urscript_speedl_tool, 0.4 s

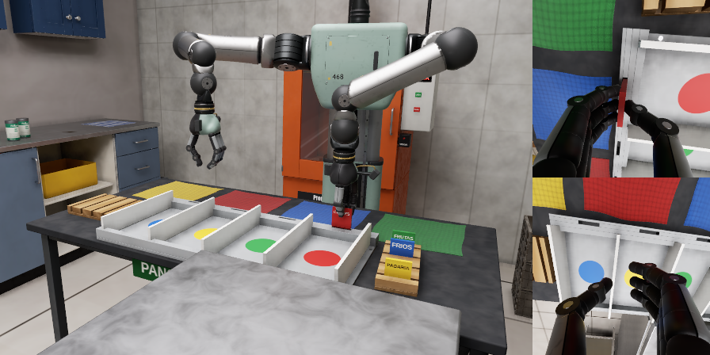R -181 269 1240, 0 100 0, 97 0 -25, 24, tips 0 -22 145, 23 20 147, 0 20 146, -23 20 147. L 220 381 1122, 4 100 8, -45 9 -89, 1, tips 0 11 144, 23 -8 146, 0 -8 146, -23 -8 146. Base. Camera 460, 0 25 97, 100 -1 0

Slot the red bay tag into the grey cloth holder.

speedl(in_tool([0.000, 0.000, 0.000, 0.00, 0.00, 0.00]), a=5) # right
rq_move(207) # right
set_thumb([0.000, 0.000, 0.000]) # right
set_index([0.000, 0.000, 0.000]) # right
set_middle([0.000, 0.000, 0.000]) # right
set_ring([0.000, 0.000, 0.000]) # right
speedl(in_tool([0.001, 0.000, 0.017, 0.00, 0.00, 0.00]), a=5) # left
rq_move(255) # left
set_thumb([0.000, 0.000, 0.000]) # left
set_index([0.000, 0.000, 0.000]) # left
set_middle([0.000, 0.000, 0.000]) # left
set_ring([0.000, 0.000, 0.000]) # left
set_base([0.000, 0.000, 0.000])
